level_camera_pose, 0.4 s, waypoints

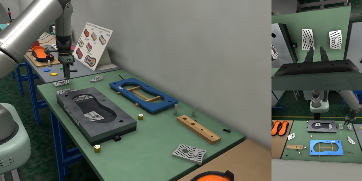R -358 456 1147, -1 100 0, -56 0 83, 23. Base. Camera 538, 2 42 91, 100 -4 0
R410614537499600500444500583023 B500500500

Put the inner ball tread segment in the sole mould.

R397617553500600500448500585034
